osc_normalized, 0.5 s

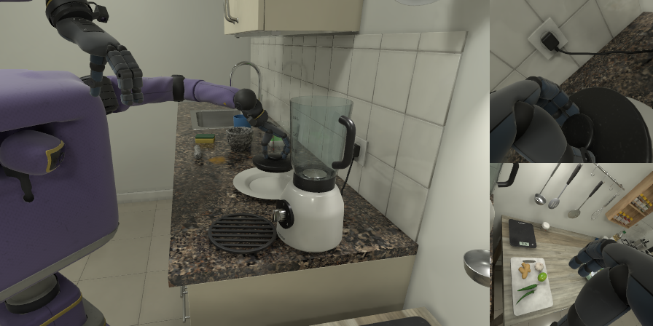R 406 81 402, 0 0 -100, 100 0 0, 83, tips 17 -11 104, 26 92 107, 7 92 107. L 423 622 134, 2 -4 -100, -73 -68 1, 43, tips 17 -10 106, 26 -68 107, 7 -68 107. Camera 881 -226 482, -52 77 -37, 83 56 0

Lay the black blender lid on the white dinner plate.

[0.000, 0.000, 0.000, 0.000, 0.000, 0.000, -1.00, 0.000, 0.000, 0.000, 0.000, 0.000, 0.000, 0.000, 0.000, 0.000, -0.085, 0.088, -0.286, 0.054, -0.002, 0.010, 0.32, 0.000, 0.000, 0.000, 0.000, 0.000, 0.000, 0.000, 0.000, 0.000]
